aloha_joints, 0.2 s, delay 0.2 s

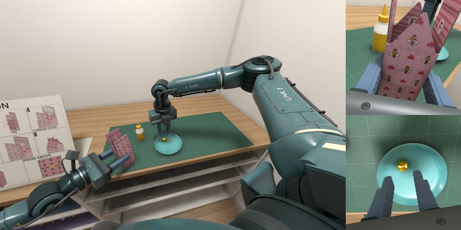R joints 107 40 -114 99 -78 76 58, 472 -185 872, 0 0 -100, -5 -100 0, 29. L joints 52 50 -81 115 -114 2 -7, 443 5 866, 40 -90 -17, -91 -41 0, 51. Torso joints 307. Base. Camera 106 -41 1251, 72 -38 -59, -47 -89 0
[0.912, 0.874, -1.415, 2.014, -1.986, 0.031, -0.116, 0.47, 1.874, 0.699, -1.985, 1.735, -1.368, 1.324, 1.015, 0.27, 0.307, 0.000, 0.000, 0.000]

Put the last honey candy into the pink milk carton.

[0.914, 0.873, -1.418, 2.013, -1.984, 0.031, -0.115, 0.45, 1.817, 0.687, -2.006, 1.726, -1.416, 1.271, 1.026, 0.27, 0.307, 0.000, 0.000, 0.000]
